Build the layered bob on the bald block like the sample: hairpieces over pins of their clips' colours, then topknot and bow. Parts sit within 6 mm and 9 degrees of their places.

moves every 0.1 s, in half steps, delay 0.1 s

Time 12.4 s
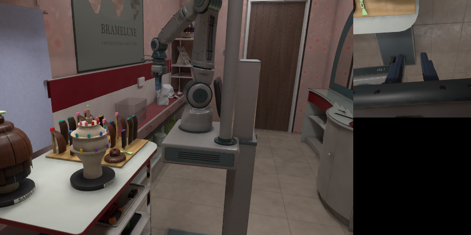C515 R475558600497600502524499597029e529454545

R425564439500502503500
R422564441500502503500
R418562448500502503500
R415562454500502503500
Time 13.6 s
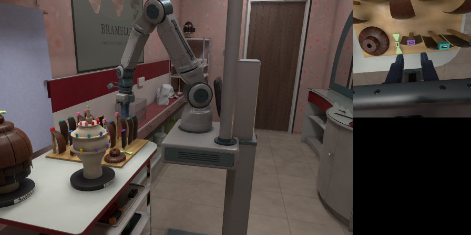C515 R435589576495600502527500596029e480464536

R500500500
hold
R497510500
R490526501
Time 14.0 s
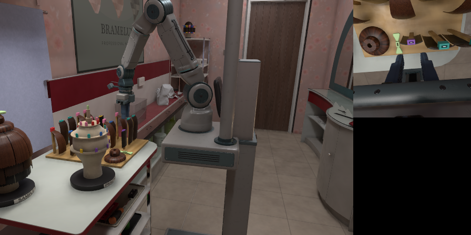C515 R435589576495600502527500596029e480464536

R486542500500500503500e459522503
R492554500e455526507
R499558499500500500500e457526516
R501556501e460526522
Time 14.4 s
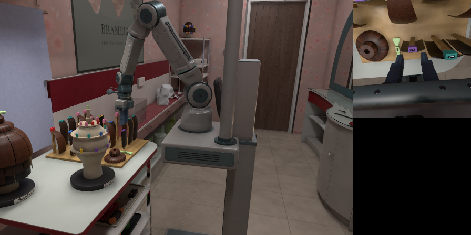C515 R433598576494600502527500596029e473467536

R499544501
R500530500
R501514499
hold
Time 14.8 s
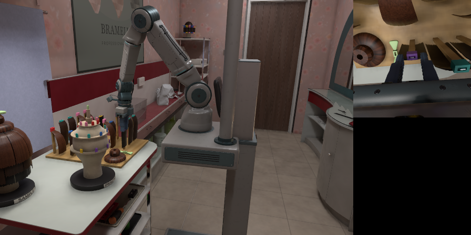C515 R433606576494600502527500596029e466472540

R500504500
R500504500500500500484
hold
hold
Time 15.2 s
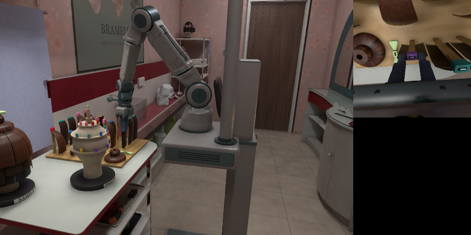C515 R433606576494600502527500596018e466472541

hold
hold
R500504500500500500493
R500504500500500500504
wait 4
R500484500
R501460499
R504424499
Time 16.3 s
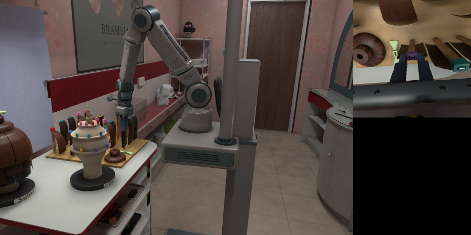C515 R433602576494600502527500596018e469470539

R507400499
R503386500
R500386500
R500386497
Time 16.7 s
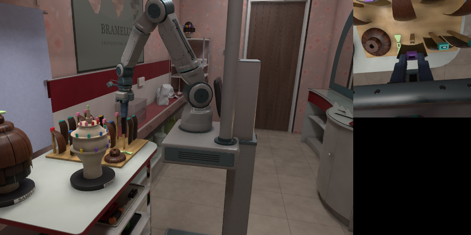C515 R434584575494600502527500596018e481463535

R503396486
R507436452
R511482415
R511516393
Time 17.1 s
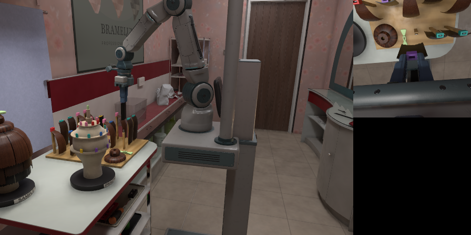C515 R435567569494600502527500596018e499456535

R513528389
R514532390500500500500
R513532391
R513532391e499502467
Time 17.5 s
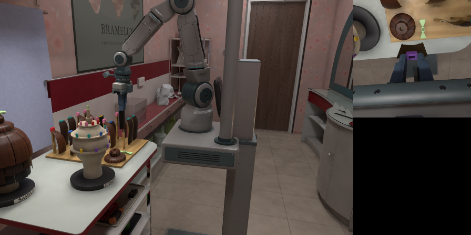C515 R437573544494600502527499596018e504455531

R514532393499500501500
R516532392
R516532392
R513530391
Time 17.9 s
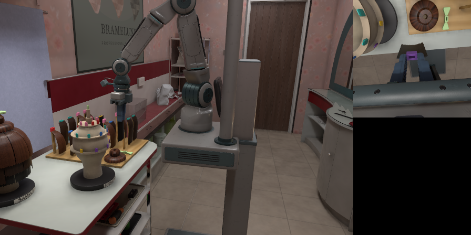C515 R439579524494600502527500596018e503456526

R512528390500500500500
R510528391
R510526394
R507520414
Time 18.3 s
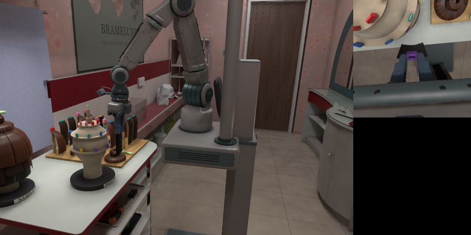C515 R441585502494600502527499596018e500459515

R504514441
R501506472
R499502490
hold
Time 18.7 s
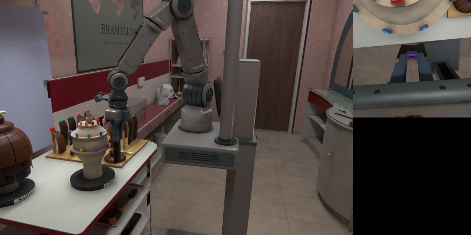C515 R441587491494600502527500596018e499461507

hold
hold
R477498505
R456498509499500501500e479510487
R453502509
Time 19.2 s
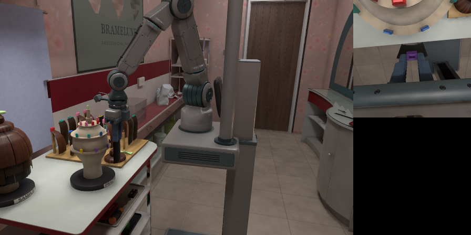C515 R440587491493600502527500596018e498462507

R466504508
R482506504
R489506503
R497510500
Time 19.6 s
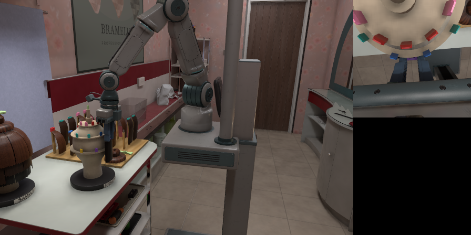C515 R432588493493600501527501596018e493464504

R500514500
R501516501
R499516501
R500516500
